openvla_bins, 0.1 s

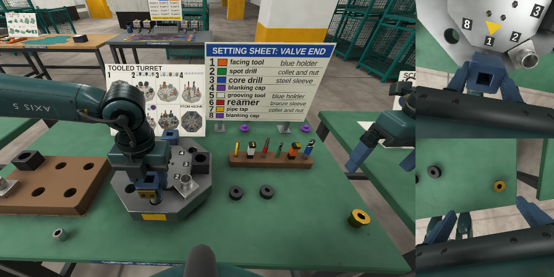R 360 55 372, 0 76 64, 100 -2 2, 110. L -136 107 427, 0 76 65, 100 2 -2, 52. Base. Head -2 40. Camera 507, 0 -76 -65

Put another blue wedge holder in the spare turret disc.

128 128 128 128 128 128 255 128 133 132 128 128 128 97 128 128 128 128 128
